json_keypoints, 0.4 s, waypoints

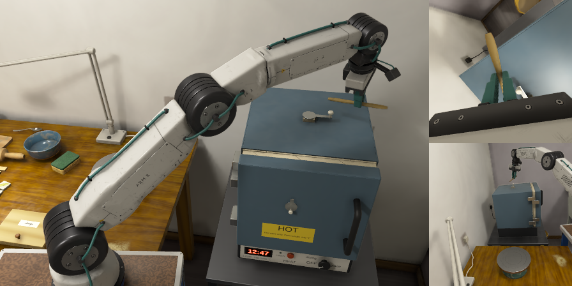R 625 -748 430, 19 -17 -97, -84 48 -24, 10. Camera -378 -392 1057, 79 4 -61, 4 -100 -2
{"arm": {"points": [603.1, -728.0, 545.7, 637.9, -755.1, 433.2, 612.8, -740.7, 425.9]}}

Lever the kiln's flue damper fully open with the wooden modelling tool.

{"arm": {"points": [593.6, -722.6, 520.4, 623.9, -747.7, 406.6, 607.3, -737.8, 401.8]}}
